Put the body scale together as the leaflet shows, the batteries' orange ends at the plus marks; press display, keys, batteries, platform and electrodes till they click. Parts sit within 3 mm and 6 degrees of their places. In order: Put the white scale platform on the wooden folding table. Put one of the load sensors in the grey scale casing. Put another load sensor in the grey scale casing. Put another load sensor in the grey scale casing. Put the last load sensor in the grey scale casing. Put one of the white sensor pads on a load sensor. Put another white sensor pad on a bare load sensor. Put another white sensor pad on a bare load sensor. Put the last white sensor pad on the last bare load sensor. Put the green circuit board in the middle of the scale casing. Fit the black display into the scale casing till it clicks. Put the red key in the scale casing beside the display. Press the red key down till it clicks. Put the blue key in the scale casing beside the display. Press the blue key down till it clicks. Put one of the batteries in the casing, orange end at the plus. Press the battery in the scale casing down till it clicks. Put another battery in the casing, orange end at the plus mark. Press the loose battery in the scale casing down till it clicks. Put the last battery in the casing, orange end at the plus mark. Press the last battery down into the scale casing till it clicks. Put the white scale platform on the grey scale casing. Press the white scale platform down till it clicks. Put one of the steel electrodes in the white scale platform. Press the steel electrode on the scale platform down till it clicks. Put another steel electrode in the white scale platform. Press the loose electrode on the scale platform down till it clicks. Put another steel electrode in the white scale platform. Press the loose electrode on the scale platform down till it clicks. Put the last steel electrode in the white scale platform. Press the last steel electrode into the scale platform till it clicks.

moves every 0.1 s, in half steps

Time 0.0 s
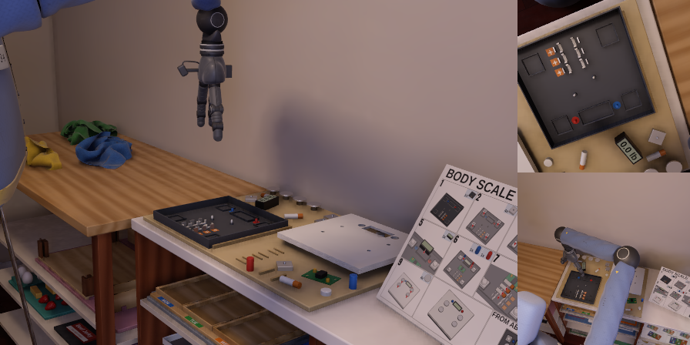C515 R472587668500600500478500598152t500408677i515590678m485590678e491473565

R497498499
B500501505
B499505517
B498509532
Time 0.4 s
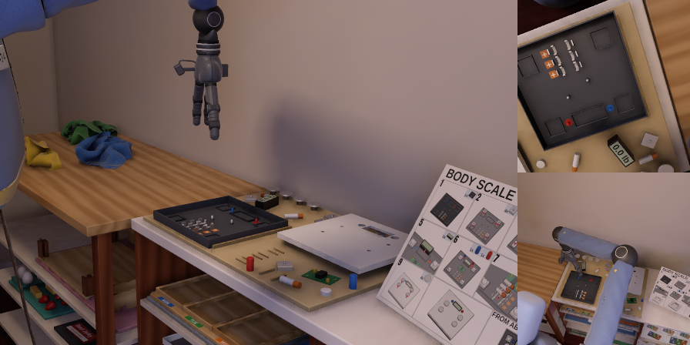C515 R467586673499600500475500597152t500408677i515590678m485590678e490473569

B496514547
B495517559
B495519567
B495520571
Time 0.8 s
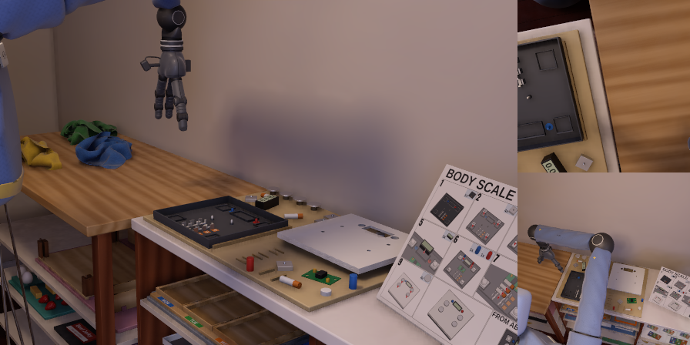C515 R444587696500600500461500592152t500408677i515590678m485590678e482473599

B494520571
B494519566
B496516556
B497513544
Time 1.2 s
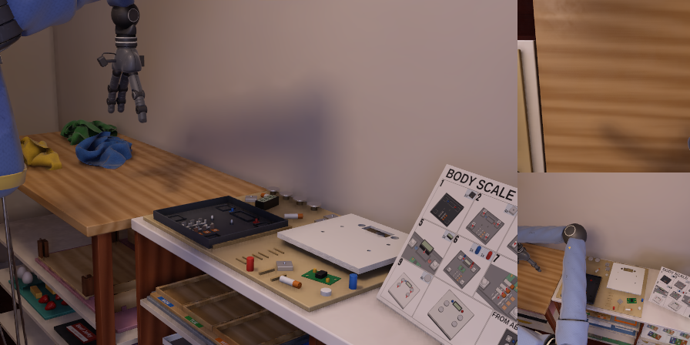C515 R410587719500600499444501583152t500408677i515590678m485590678e466473630

B498509528
B499504512
hold
hold
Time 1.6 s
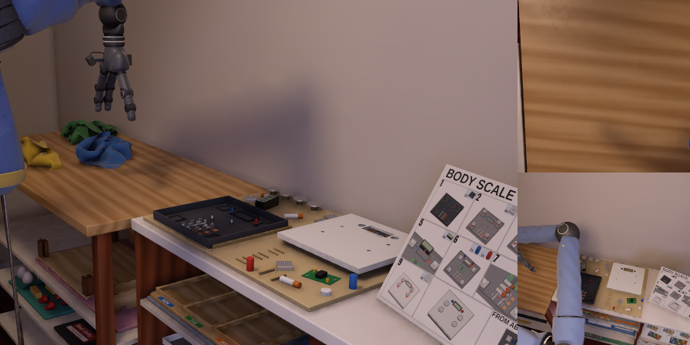C515 R400587724500600499440501580152t500408677i515590678m485590678e461473638

hold
hold
hold
hold
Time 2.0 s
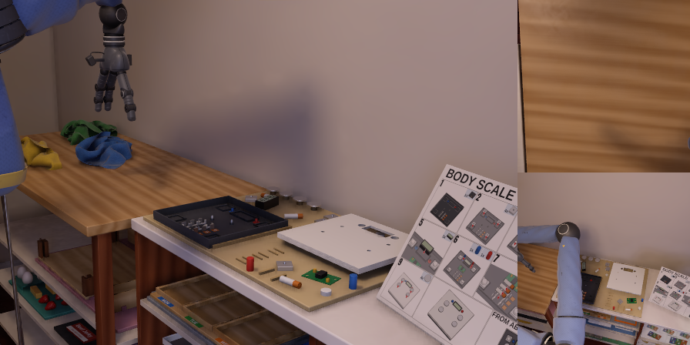C515 R400587724500600500440500580152t500408677i515590678m485590678e461473638

hold
R502498495
R522504481500492500500e511472481
R547510464500484500500e527462464
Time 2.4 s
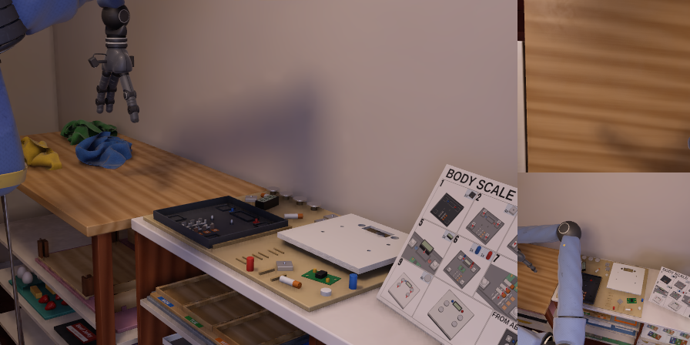C515 R404588722500600499437501577152t500408677i515590678m485590678e461471637

R570512448500480500500e553476449
R585518436500476500500e571494441
R590520434500474500500e573498435
R590522434500474500500e569498433
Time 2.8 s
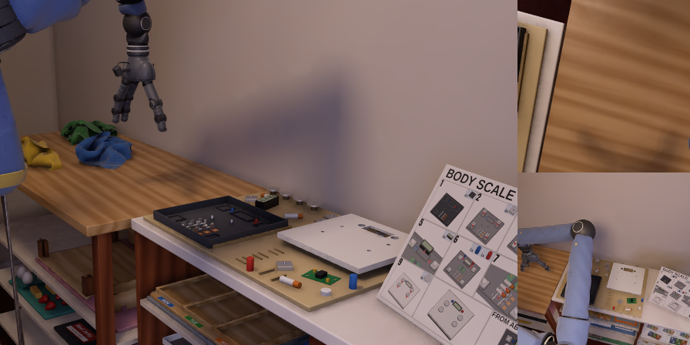C515 R419592710500600500426500567152t500408677i515590678m485590678e474467625

R586520435500474500500e565498433
R586518435500474500500e561498433
R586520435500472500500e561504430
R586522435500474500500e563518429
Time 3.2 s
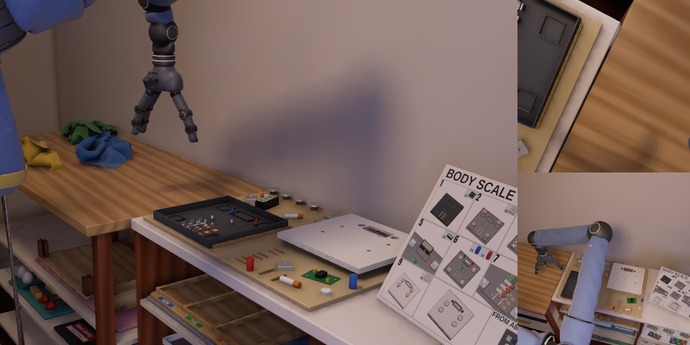C515 R438596696500600501414500550152t500408677i515590678m485590678e488466609

R586522435499474498500e560522431
R587522437499474498500e551512431
R585520436497474499500e544506432
R586520435497474499500e541502429
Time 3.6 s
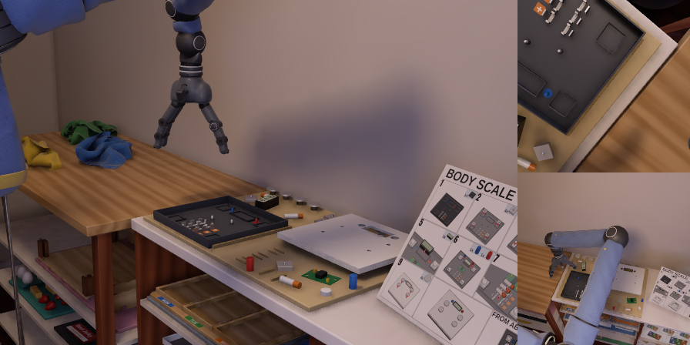C515 R457602683500600500405500533152t500408677i515590678m485590678e499468593

R586520435500474500500e538502428
R585520436500474500500e536502427
R588520435499472498500e534506428
R587520437499474498500e532508429
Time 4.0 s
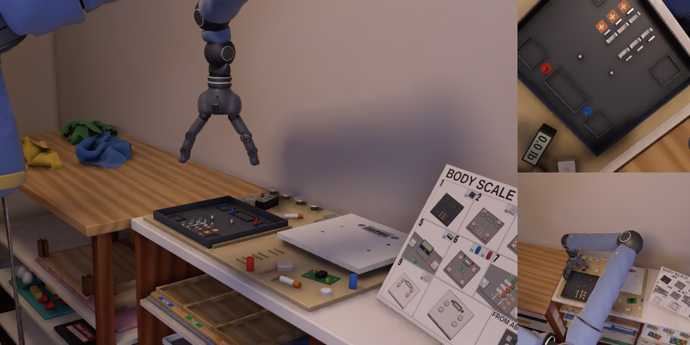C515 R479607667500600500401500510152t500408677i515590678m485590678e507468577

R587520437500474500500e528506430
R586522435500474500500e526506430
R586522435499474498500e523508433
R586520435501474497500e526522430
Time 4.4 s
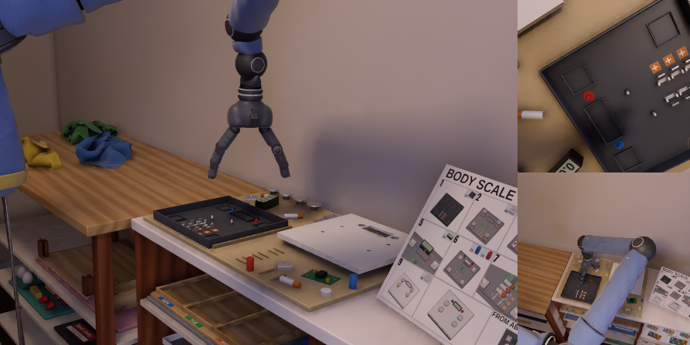C515 R498612653499600500400499490152t500408677i515590678m485590678e512469562

R587518437501474497500e528534426
R586520435499474498500e531552422
R585520436499474498500
R586520435499474498500e520542428
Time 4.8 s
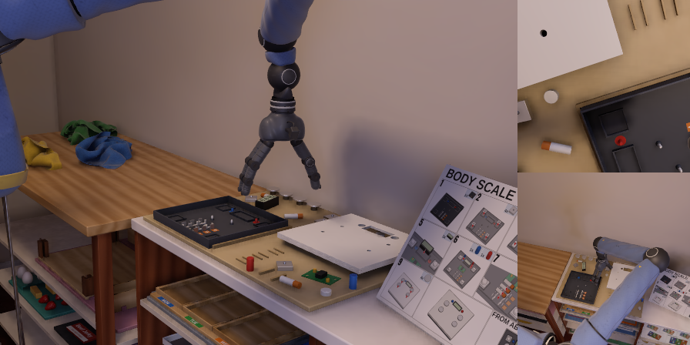C515 R515616641499600500404499473152t500408677i515590678m485590678e518477545

R585520436499474498500e518544429
R585520436500474500500e515542435
R587520437501474497500e513546436
R586522435501474497500e510544444
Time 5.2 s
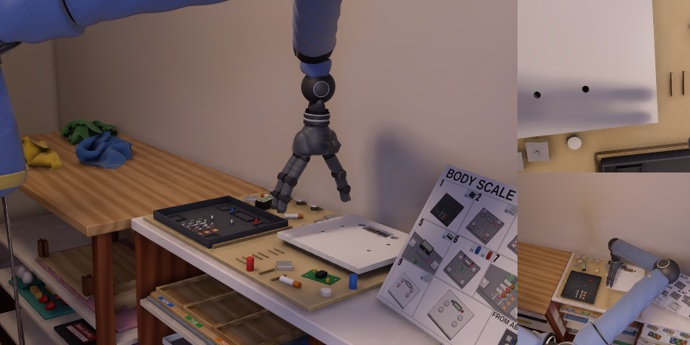C515 R536622625499600500412499453152t500408677i515590678m485590678e521485530

R586522435499474498500
R581520443499476498500e505530460
R558524458501482497500e507546468
R533526473499490498500e506540484
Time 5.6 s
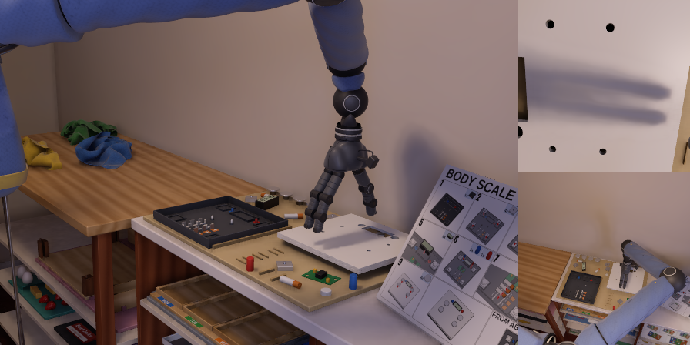C515 R551628614499600500420499439152t500408677i515590678m485590678e522492521

R513514489499496498500
hold
hold
hold
